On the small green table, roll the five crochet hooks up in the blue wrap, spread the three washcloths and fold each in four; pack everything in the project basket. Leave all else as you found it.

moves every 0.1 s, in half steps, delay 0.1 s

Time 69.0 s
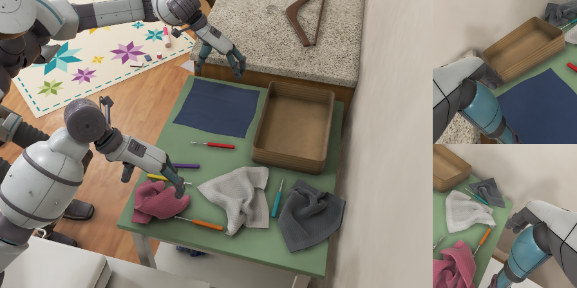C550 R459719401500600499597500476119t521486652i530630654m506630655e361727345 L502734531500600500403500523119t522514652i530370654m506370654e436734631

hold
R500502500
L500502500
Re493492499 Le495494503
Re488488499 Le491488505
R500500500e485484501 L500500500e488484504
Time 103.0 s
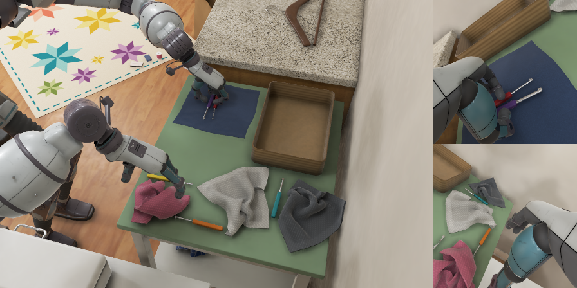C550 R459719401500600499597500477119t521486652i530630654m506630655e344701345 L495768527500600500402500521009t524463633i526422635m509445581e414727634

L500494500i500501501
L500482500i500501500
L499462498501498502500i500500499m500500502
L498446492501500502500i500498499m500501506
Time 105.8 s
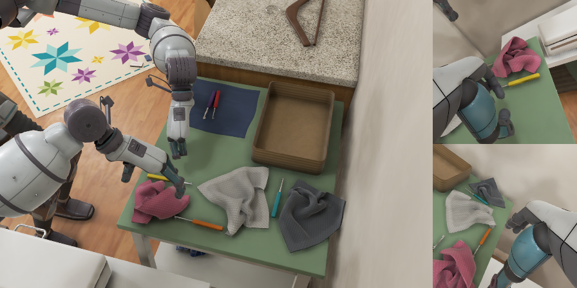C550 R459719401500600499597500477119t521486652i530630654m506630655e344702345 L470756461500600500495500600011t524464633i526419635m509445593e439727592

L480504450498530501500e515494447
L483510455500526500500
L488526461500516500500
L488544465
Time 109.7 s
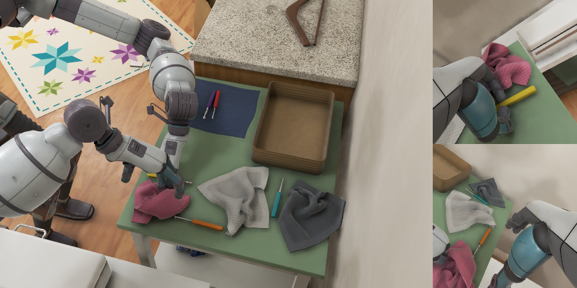C550 R459719401500600499597500477119t521486652i530630654m506630655e344701345 L463771442500600500520500598001t524459634i527428636m509445593e440732573

Lt501496498i501504498m500501496
L500502500
Lm500500496
L500502500m500500496
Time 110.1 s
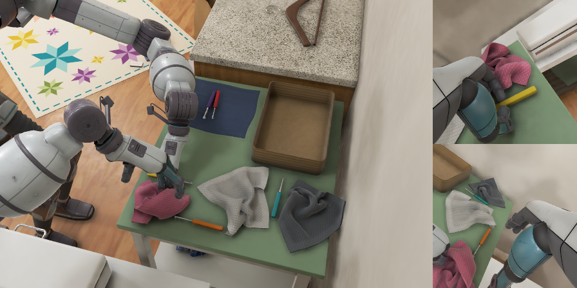C550 R459719401500600499597500477119t521486652i530630654m506630655e344701345 L463771442500600500520500598000t524458633i527429635m509446589e440733573

Lm500500496
L500504500m500500496
hold
Lm500499497
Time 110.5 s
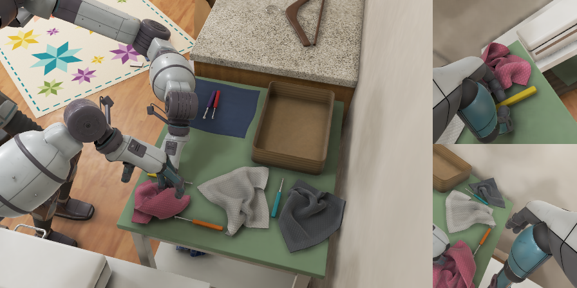C550 R459719401500600499597500477119t521486652i530630654m506630655e344701345 L463771442500600500520500598000t524458633i527429635m509446584e440733573

L500502500
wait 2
L501496502
L501490502
L501486502
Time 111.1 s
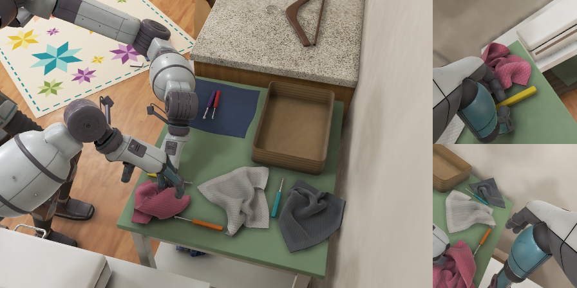C550 R459719401500600499597500477119t521486652i530630654m506630655e344701345 L463771442500600500520500598001t524458633i527429635m509445581e440733573

L501484502
L502484504
L501484502
L501484502501500502500
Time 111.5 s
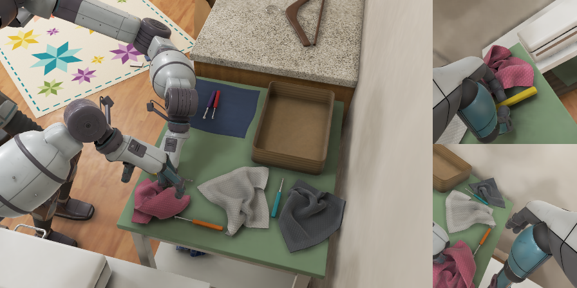C550 R459719401500600499597500477119t521486652i530630654m506630655e344701345 L464768442500600500520500598001t524458633i527429635m509445581e440731573

L501484502
L499486503
L499488503
L501492502
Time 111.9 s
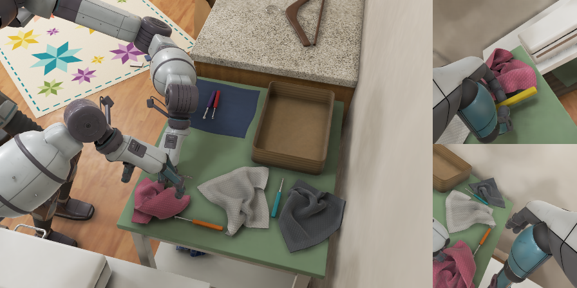C550 R459719401500600499597500477119t521486652i530630654m506630655e344701345 L464765443500600500520500598001t524458633i527429635m509445581e441730573

hold
hold
L502496508502498499500
L506490520502494499500
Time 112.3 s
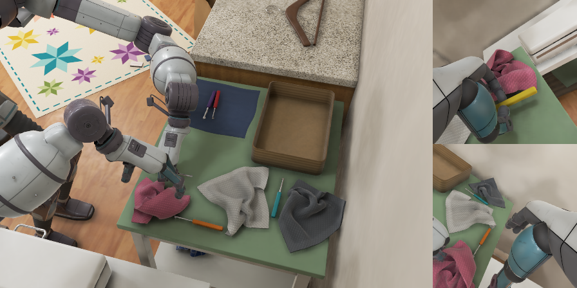C550 R459719401500600499597500477119t521486652i530630654m506630655e344701345 L464764443500600500520500598001t524458633i527429635m509445581e441730573

L514482535500486500500
L519478553499482498500
L524478566499480498500
L524482571500478500500
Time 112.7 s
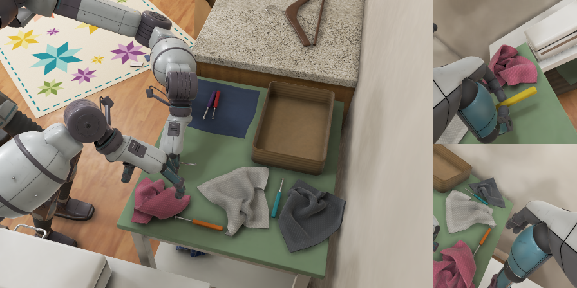C550 R459719401500600499597500477119t521486652i530630654m506630655e344701345 L466760450500600501511499599001t524458633i527429635m509445581e441728581

L521488561500474500500e488490563
L516494548500468500500
L515498546500466500500
L517500554500466500500
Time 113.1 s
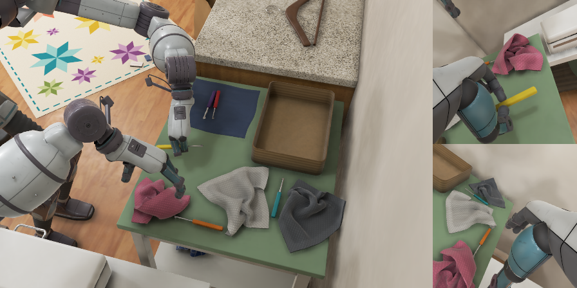C550 R459719401500600499597500477119t521486652i530630654m506630655e344701345 L471757464501600500488500599001t524458633i527429635m509445581e438727594

L519500560500466500500
L519500560500466500500
L519502560500468500500
L519502560500468500500
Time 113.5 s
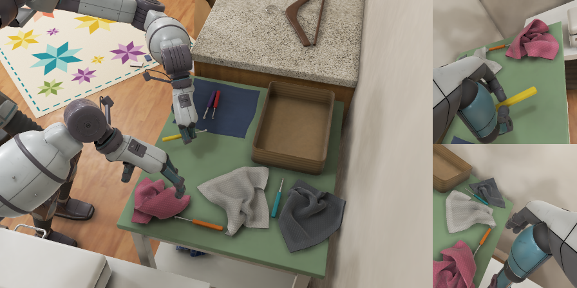C550 R459719401500600499597500477119t521486652i530630654m506630655e344701345 L475757477500600500464500593001t524458633i527429635m509445581e433727605

L518500559502466499500
L518500559502466499500e481492544
L520500559500466500500
L519500560500468500500
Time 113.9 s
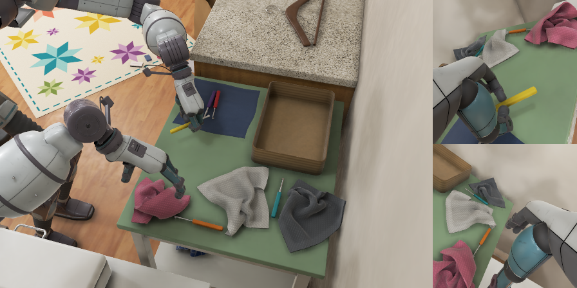C550 R459719401500600499597500477119t521486652i530630654m506630655e344702345 L479757490500600500442500581001t524458633i527429635m509445581e428727616

L519502560502468499500
L518500559502466499500
L519500558500466500500
L520502559500466500500
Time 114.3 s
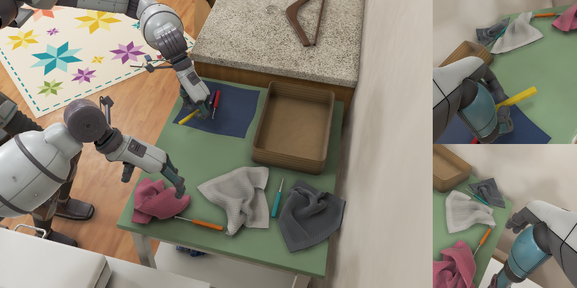C550 R459719401500600499597500477119t521486652i530630654m506630655e344702345 L482757501500600500426500567001t524458633i527429635m509445581e423726624

L519500560502466499500
L519502560502466499500e483488527
L518500559502468499500
L519500558502468499500
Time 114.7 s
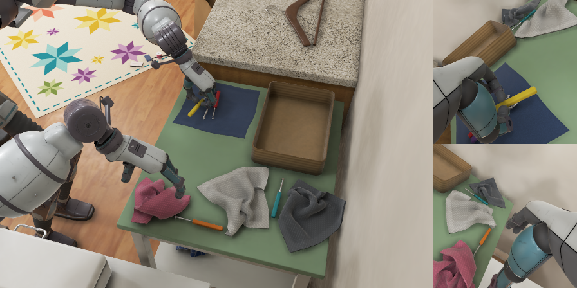C550 R459719401500600499597500477119t521486652i530630654m506630655e344702345 L487757515501600500410501544001t524458633i527429635m509445581e418725631

L516502551501468502500
L514508543501470502500
L510528531502480499500
L506548520
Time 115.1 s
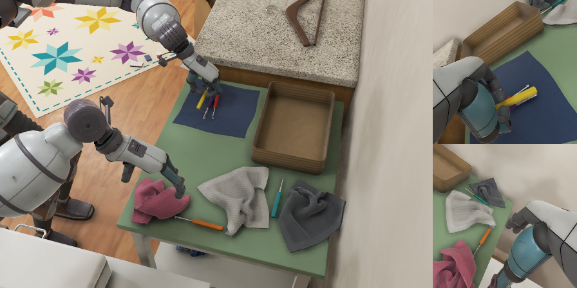C550 R459719401500600499597500477119t521486652i530630654m506630655e344701345 L490759526500600500403500523001t524458633i527429635m509445581e415725634

L503546510
L502528504
L500514500
hold
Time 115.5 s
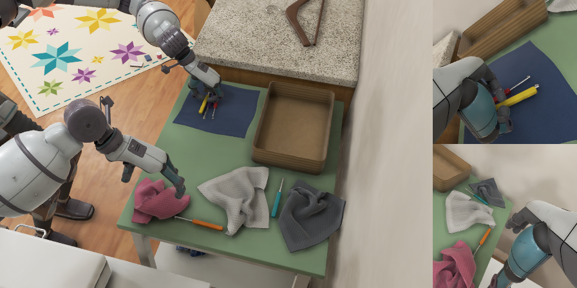C550 R459719401500600499597500477119t521486652i530630654m506630655e344701345 L491767528500600500402500521001t524458633i527429635m509445581e412727636

hold
Lt500497499i500503499
Lt500499500i500501500
Lt500501500i500499500
hold
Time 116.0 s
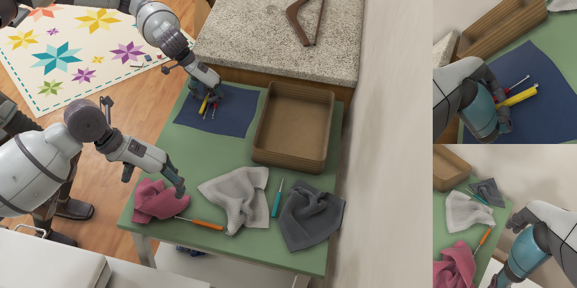C550 R459719401500600499597500477119t521486652i530630654m506630655e344701345 L491767528500600500402500521001t524458633i527429635m509445581e412727635

Lt500501500
Lt500501500i500499500
Lt501503500i500497500
Lt501504500i500496500
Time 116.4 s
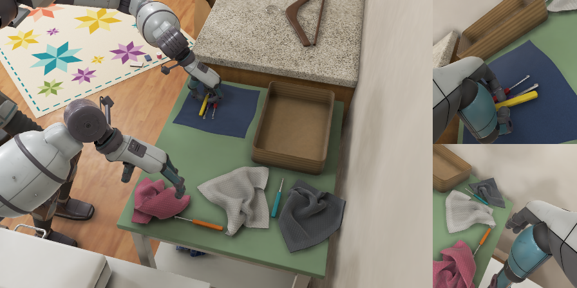C550 R459719401500600499597500477119t521486652i530630654m506630655e344701345 L491767528501600500402500521003t524460633i527427636m509445581e412727635

Lt500502500i499496500m500501503
Lt499500500m500501507
Lt500499500m500500508
Lt500499500m500500507
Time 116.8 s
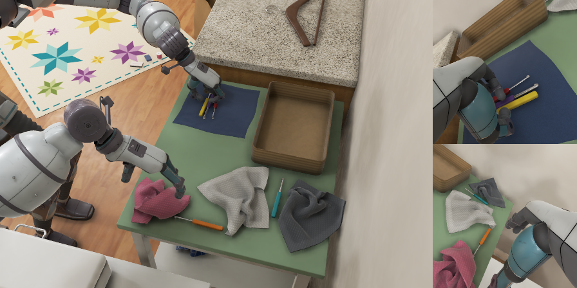C550 R459719401500600499597500477119t521486652i530630654m506630655e344701345 L491767528501600500402500521008t524463633i526423636m509446585e412727635

hold
Lm500500503
hold
L500498500
L500490500
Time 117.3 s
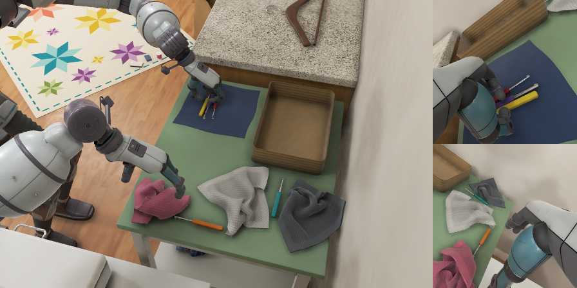C550 R459719401500600499597500477119t521486652i530630654m506630655e344701345 L491767528501600500402500521007t524462633i526423636m509446592e412727635

L500480500
L499460498e513482500
L499444494t500501500i500498500e519478497
L500448475498508501500t500505500i499495500e525484487
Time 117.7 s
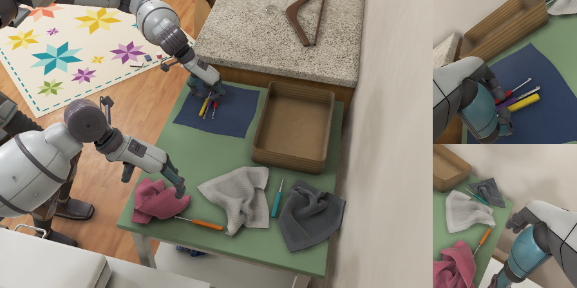C550 R459719401500600499597500477119t521486652i530630654m506630655e344701345 L491764528501600500402500521007t524462633i526423636m509446593e413726636

L500466457498516501500
L500482436500526500500
L499492421500532500500t500501500
L499496412500534500500
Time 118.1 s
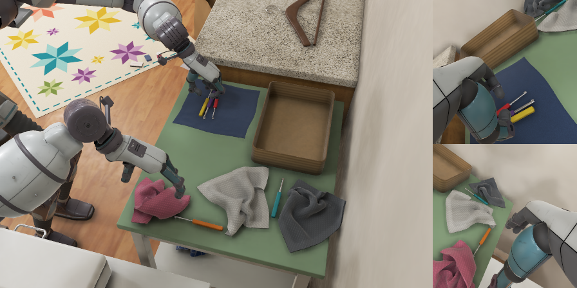C550 R459719401500600499597500477119t521486652i530630654m506630655e344702345 L491754519501600500405501532014t524466633i526418636m509446593e419724631

L499498412500534500500
L499496412500534500500e536504445
L497498413498534501500e533500444
L499498412498534501500e533502442
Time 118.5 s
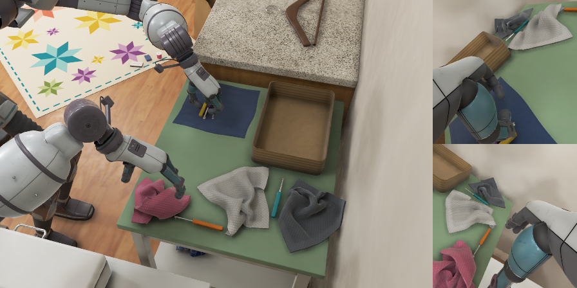C550 R459719401500600499597500477119t521486652i530630654m506630655e344702345 L490754500500600501416500555014t524466633i526418636m509446593e427726619

L499498412498534501500e533502439
L499498412497534499500
L500496414497534499500
L497498413500534500500
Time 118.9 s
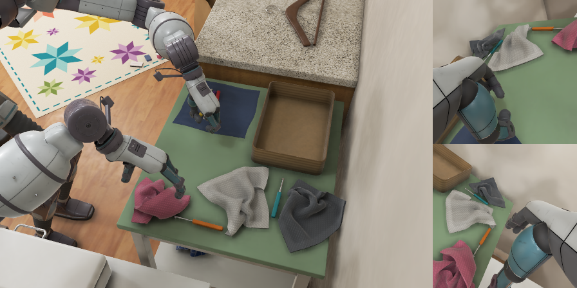C550 R459719401500600499597500477119t521486652i530630654m506630655e344702345 L490753482500600500433500574014t524466633i526418636m509446593e434726605

L499496412500534500500
L499498412497534499500
L499498412497534499500
L499498412498534501500
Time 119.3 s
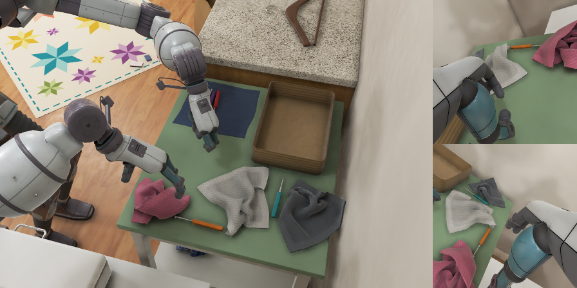C550 R459719401500600499597500477119t521486652i530630654m506630655e344702345 L490753465500600501451499587014t524466633i526418636m509446593e440726589

L499496412500534500500e523482420
L499496412499534498500
L499496412499534498500
L499498412498532501500
